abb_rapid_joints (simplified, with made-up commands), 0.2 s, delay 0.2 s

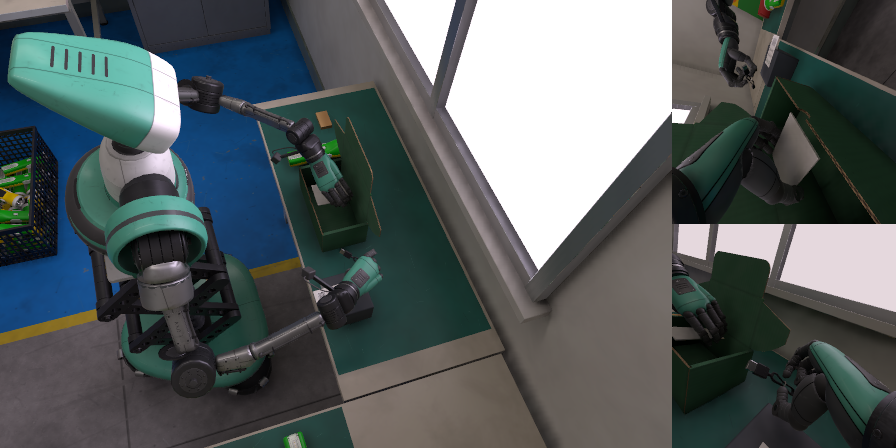R joints -4 40 10 110 87 -44 -27, 496 -260 121, 30 51 -81, 83 28 48, 7, tips 17 30 106, 18 60 108, 6 44 66, -10 42 59, -22 40 54. L joints 50 32 -57 101 59 -54 -53, 520 -4 89, 49 -4 -87, 9 100 0, 67, tips 15 -2 124, 21 -82 125, 4 -87 125, -12 -80 121, -27 -82 109. Torso joints 244. Base. Camera 180 -801 1323, 21 48 -85, 94 -34 4
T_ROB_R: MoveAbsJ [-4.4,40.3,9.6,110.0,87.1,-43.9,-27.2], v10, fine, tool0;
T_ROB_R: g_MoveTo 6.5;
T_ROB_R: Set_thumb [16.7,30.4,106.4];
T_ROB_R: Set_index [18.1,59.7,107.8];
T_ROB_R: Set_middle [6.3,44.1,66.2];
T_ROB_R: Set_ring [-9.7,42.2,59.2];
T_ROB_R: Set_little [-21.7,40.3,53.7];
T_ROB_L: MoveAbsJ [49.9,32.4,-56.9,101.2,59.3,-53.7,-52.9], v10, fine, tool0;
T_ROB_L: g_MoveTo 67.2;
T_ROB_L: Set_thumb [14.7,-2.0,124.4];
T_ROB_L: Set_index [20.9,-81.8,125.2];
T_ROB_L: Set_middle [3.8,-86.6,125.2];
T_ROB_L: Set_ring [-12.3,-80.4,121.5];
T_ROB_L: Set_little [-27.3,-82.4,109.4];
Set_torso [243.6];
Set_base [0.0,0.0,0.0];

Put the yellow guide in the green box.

T_ROB_R: g_MoveTo 4.0;
T_ROB_R: Set_thumb [16.6,31.4,105.5];
T_ROB_R: Set_index [19.0,56.5,106.1];
T_ROB_R: Set_middle [6.3,44.1,66.4];
T_ROB_R: Set_little [-20.9,40.6,52.9];
T_ROB_L: MoveAbsJ [45.5,30.6,-59.3,94.5,57.7,-46.3,-58.1], v150, fine, tool0;
T_ROB_L: g_MoveTo 52.6;
T_ROB_L: Set_thumb [14.7,-5.8,125.4];
T_ROB_L: Set_index [20.9,-80.8,125.2];
T_ROB_L: Set_middle [3.8,-84.6,125.2];
T_ROB_L: Set_ring [-12.3,-80.6,121.4];
Set_base [0.0,0.1,0.0];
